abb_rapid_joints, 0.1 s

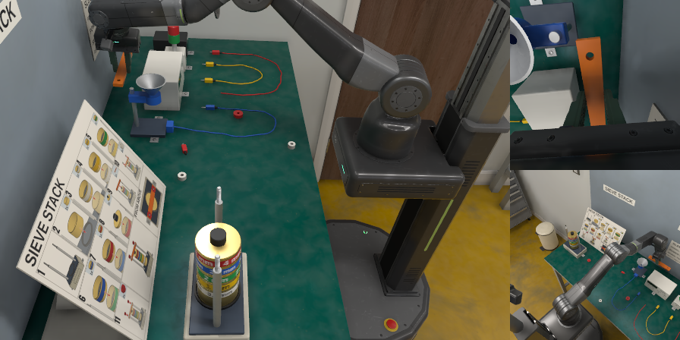R joints 8 67 31 -10 77 83, 788 -207 956, 6 -19 -98, 100 3 6, 25. Torso joints 476. Base. Camera 485 902 1602, -7 -73 -68, -100 3 6
MoveAbsJ [8.0,67.4,31.0,-10.4,76.7,82.8], vmax, fine, tool0;
g_MoveTo 25.4;
Set_torso [475.7];
Set_base [0.0,0.0,0.0];

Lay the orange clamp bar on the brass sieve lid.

MoveAbsJ [7.4,62.4,33.4,-10.8,79.0,83.6], vmax, fine, tool0;
g_MoveTo 0.0;
Set_base [0.1,0.1,0.0];
